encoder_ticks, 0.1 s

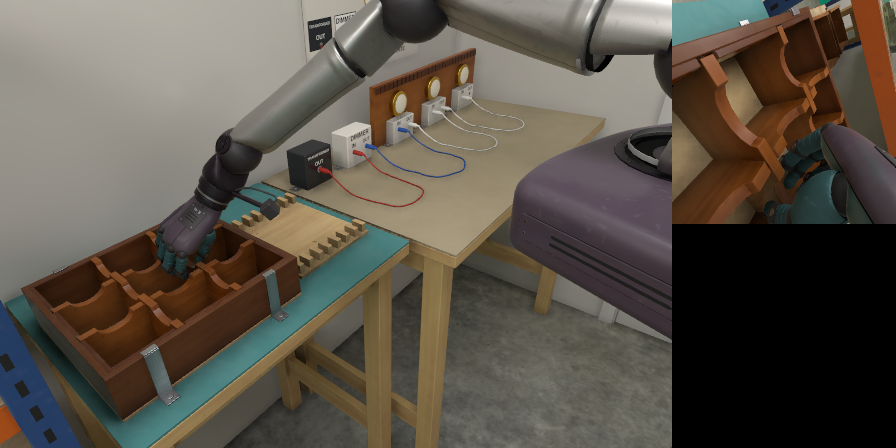R joints -14 86 38 54 -3 25 -109, 603 426 62, 42 10 -90, -41 91 -9, 20, tips 15 27 125, 21 63 126, 4 62 126, -13 58 121, -28 59 109. Torso joints 892. Camera -140 521 549, 76 -41 -51, -50 -86 -6
1890,3025,2482,2663,2010,2334,804,20,15,27,125,21,63,126,4,62,126,-13,58,121,-28,59,109,892

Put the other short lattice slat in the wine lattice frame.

1902,2940,2476,2727,2015,2345,842,30,15,24,125,21,69,126,4,69,126,-13,68,121,-27,67,109,892
